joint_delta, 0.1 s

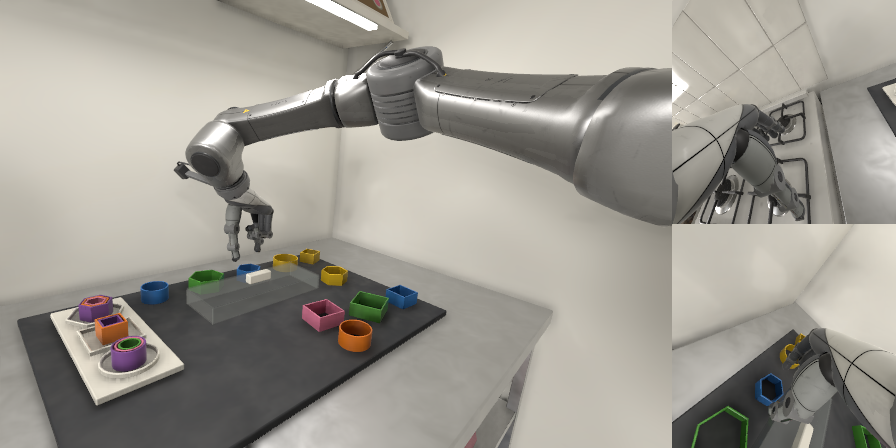R joints 90 70 -109 54 -98 81 -77, 667 -620 80, 0 0 -100, -16 -99 0, 36, tips 13 14 134, 16 86 135, 7 47 80, -11 44 71. L joints 86 35 -57 105 58 -100 79, 674 0 255, 0 0 -100, -100 0 0, 104, tips 9 10 133, 25 -112 135, 7 -113 135, -11 -113 131. Torso joints 670. Base. Camera 291 8 320, 27 -93 -23, -95 -30 9

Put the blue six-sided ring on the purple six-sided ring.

R486499501492502490501499t501500500i500500500m500500500r500500500 B500500500
